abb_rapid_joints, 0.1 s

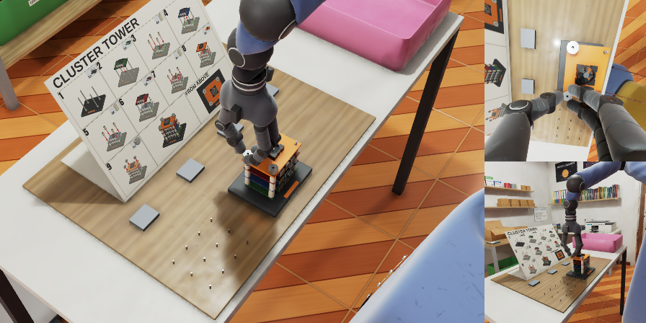R joints 126 20 -113 127 -62 20 -7, 562 9 140, 2 1 -100, -92 -39 -2, 5, tips 0 -14 176, 15 13 178, -15 14 179. Torso joints 554. Camera -79 463 1088, 51 -35 -78, -57 -82 0
MoveAbsJ [125.9,19.9,-112.8,126.7,-61.9,20.2,-7.4], vmax, fine, tool0;
g_MoveTo 5.5;
Set_thumb [0.0,-14.5,176.4];
Set_index [15.2,13.2,178.3];
Set_middle [-15.2,13.9,178.5];
Set_torso [554.1];

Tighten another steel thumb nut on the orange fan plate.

MoveAbsJ [124.8,19.9,-111.7,126.5,-63.8,20.1,17.4], vmax, fine, tool0;
g_MoveTo 3.8;
Set_thumb [0.0,-13.6,176.3];
Set_index [15.2,13.7,178.6];
Set_middle [-15.2,10.9,177.6];
